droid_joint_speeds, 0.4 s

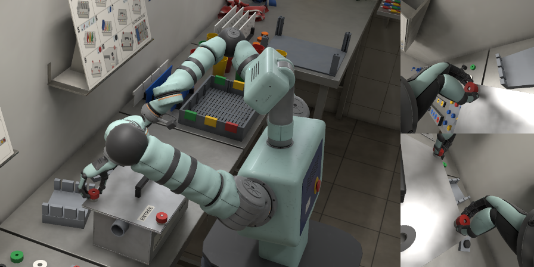R joints 115 59 -98 119 -121 54 -134, 479 -53 163, -1 1 -100, 82 57 0, 21, tips 14 22 104, 20 55 105, 6 56 105. L joints 126 56 -112 118 -129 102 -79, 481 176 163, 0 0 -100, -65 -76 0, 21, tips 14 -21 104, 20 -54 105, 5 -55 105. Torso joints 228. Base. Camera -192 1438 1256, 26 -81 -53, -93 -36 11

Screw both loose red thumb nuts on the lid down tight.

[0.29, -0.54, -0.12, -0.09, -0.46, 1.40, 1.56, 0.93, 0.000, 0.000, 0.000, 0.000, -0.003, -0.001, -0.002, -0.003, -0.001, -0.13, 0.65, 0.02, 0.40, -0.21, -1.25, -1.14, 0.92, -0.004, 0.001, 0.002, 0.000, 0.000, 0.000, 0.000, 0.001, 0.000, 0.000, 0.000, 0.000, 0.000]
